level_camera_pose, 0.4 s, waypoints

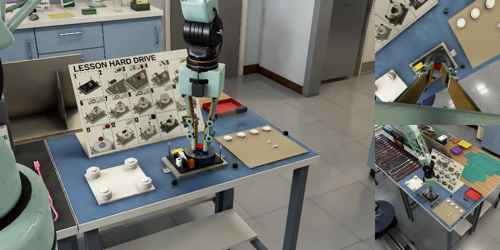R 42 597 1102, 0 100 0, 97 0 -24, 22. Base. Camera 665, 0 44 90, 100 0 0
R511649525500600500597500476022 B500500500

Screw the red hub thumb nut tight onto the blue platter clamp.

R511649525500600500597500476037
